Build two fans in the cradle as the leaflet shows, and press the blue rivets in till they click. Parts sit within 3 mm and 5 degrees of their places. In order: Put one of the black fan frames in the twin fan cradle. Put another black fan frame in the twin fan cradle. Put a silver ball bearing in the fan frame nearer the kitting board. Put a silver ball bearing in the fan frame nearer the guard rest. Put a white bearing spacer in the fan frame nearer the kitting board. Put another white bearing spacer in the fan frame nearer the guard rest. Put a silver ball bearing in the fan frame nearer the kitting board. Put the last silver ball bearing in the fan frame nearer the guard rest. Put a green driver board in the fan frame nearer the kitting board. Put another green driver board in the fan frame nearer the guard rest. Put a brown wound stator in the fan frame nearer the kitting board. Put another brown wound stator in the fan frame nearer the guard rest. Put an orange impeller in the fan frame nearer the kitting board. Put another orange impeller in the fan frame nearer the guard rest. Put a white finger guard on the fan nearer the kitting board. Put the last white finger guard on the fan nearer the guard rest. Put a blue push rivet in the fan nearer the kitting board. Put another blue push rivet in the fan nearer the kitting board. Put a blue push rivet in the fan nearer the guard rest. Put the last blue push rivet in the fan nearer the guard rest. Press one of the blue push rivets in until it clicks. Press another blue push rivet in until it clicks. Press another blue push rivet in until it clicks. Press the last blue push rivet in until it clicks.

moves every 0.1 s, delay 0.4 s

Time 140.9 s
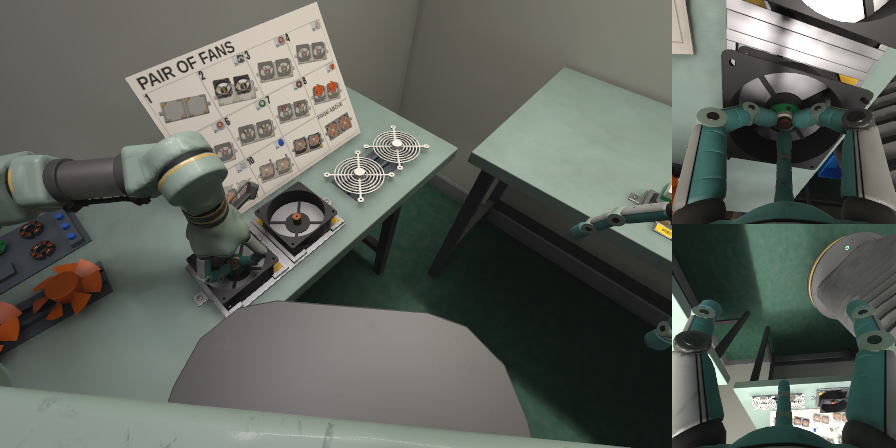C555 R595587291500600500401500484142t500418647i571541647m429541647e646542244 L455629316498600498600502501020t500518631i516493632m485492632e387571303

Lt500498499i497502499m502502499
Lt500499500i499500500m501500500
Lt500502500i501499500m499499500
Lt500503500i503498500m497498500
Lt500504500i504498500m496498500
Li503498500m496498500
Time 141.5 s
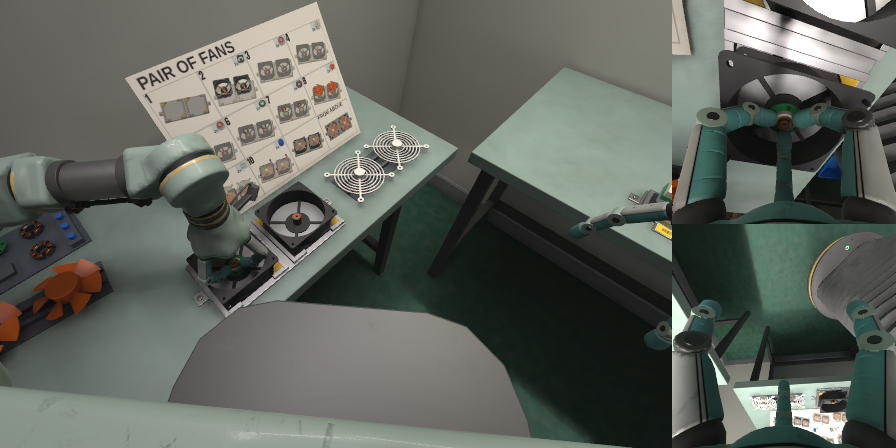C555 R595587291500600500401500484142t500418647i571541647m429541647e646542244 L455629316498600498600502501020t500519632i516493632m485492632e387571303

Li502498500
Lt500501501
Lm499499501
hold
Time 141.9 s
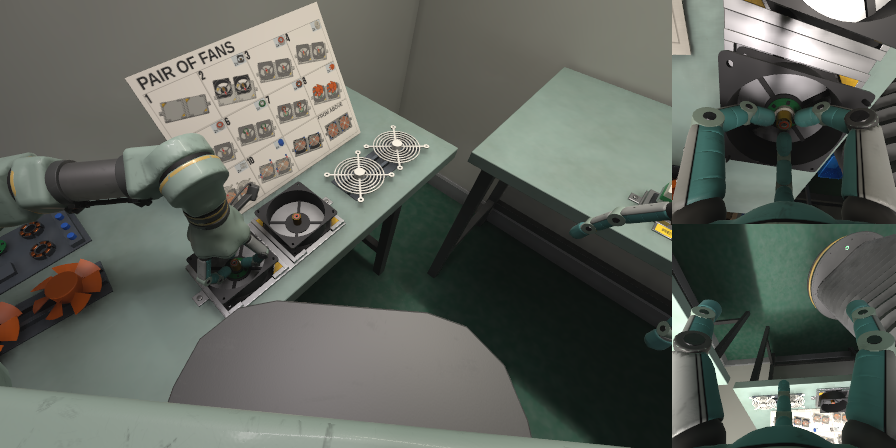C555 R595587291500600500401500484142t500418647i571541647m429541647e646542244 L455629316499600498600502501027t500522632i519491632m482490632e387571303

hold
L499491499i500499500
L497481500
L488470500
L476464501
L457469502500499500500
L441479504
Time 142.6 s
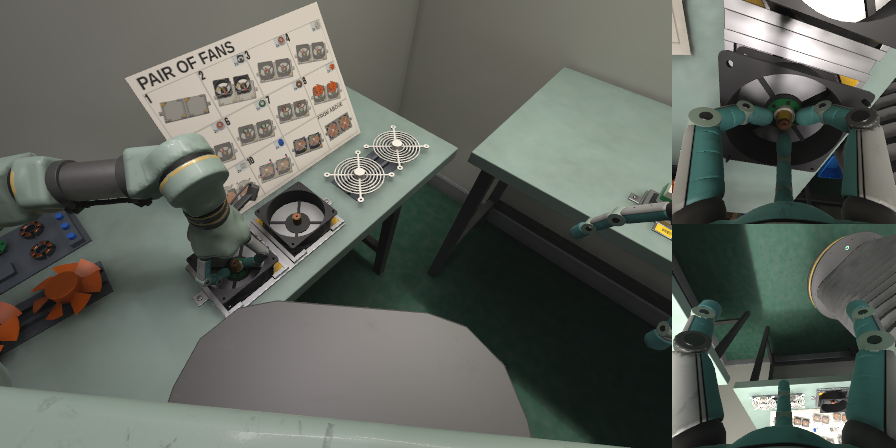C555 R595587291500600500401500484142t500418647i571541647m429541647e646542244 L455629316499600497600502501030t500523633i520489632m480489633e387570303

L430489504
L425495505501499500500
L423497505
L423498505
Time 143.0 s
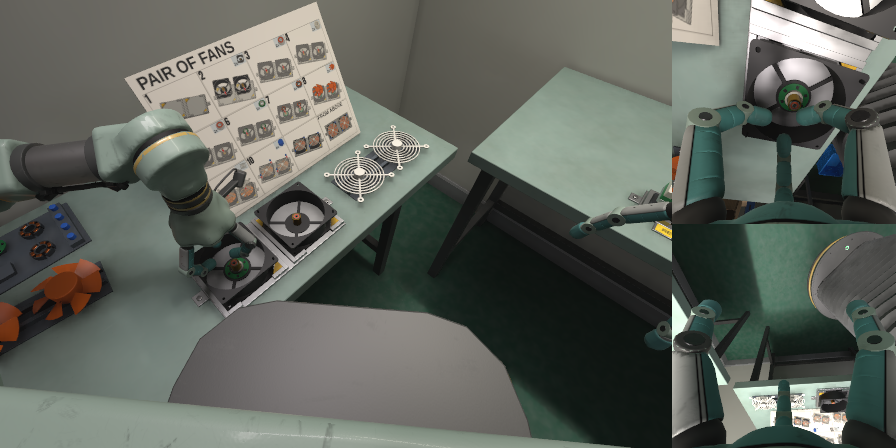C555 R595587291500600500401500484142t500418647i571541647m429541647e646542244 L447619317499600498600502501030t500523633i520488632m480489633e378562297

L423499505501499500500
L423499505
L423499505
L423499505
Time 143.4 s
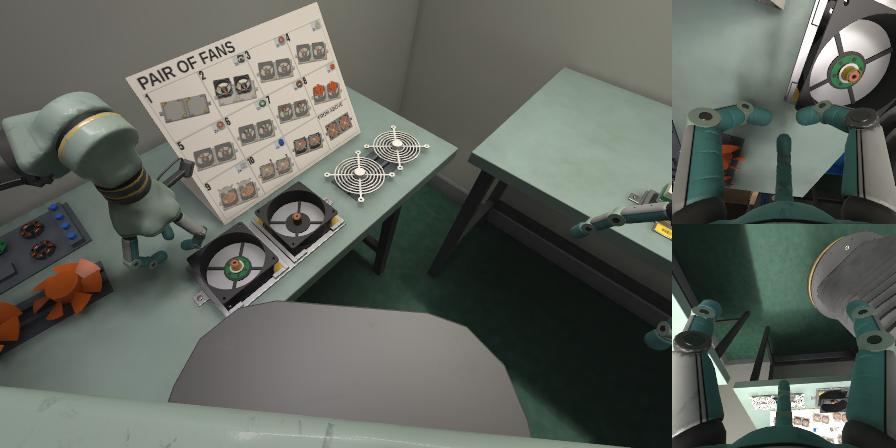C555 R596587291500600500401500484142t500418647i571541647m429541647e646542244 L425617319499600498600501502030t500523633i520488632m480489633e366557278

L423499504
L423499504501499500500
L423499504
L424498505
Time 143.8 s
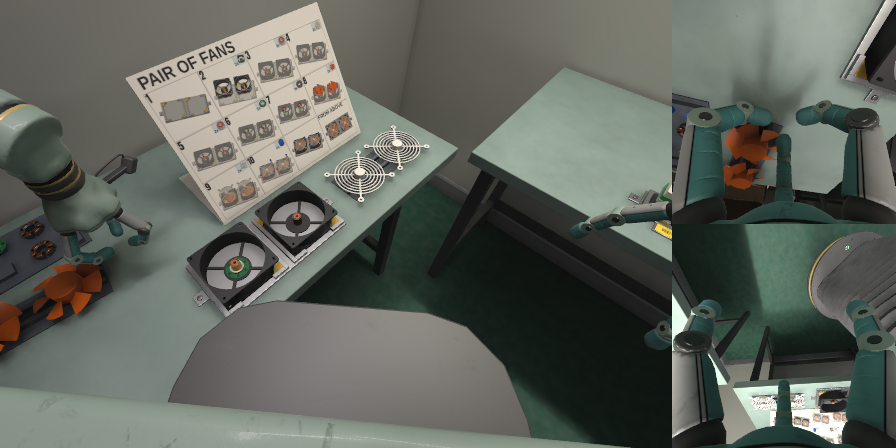C555 R596587291500600500401500484142t500418647i571541647m429541647e646542244 L402618321499600499600501503030t500523633i520488632m480489633e360553263

L424498505
L424498505
L423499505
L425501504501499500500
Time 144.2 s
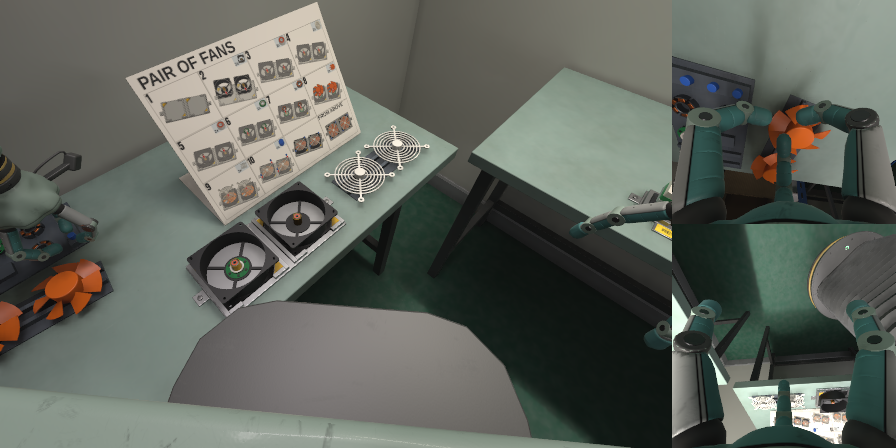C555 R596587291500600500401500484142t500418647i571541647m429541647e646542244 L379618322500600499600500504030t500523633i520488632m480488633e358551255

L430506504
L438512503
L455517502
L471519501
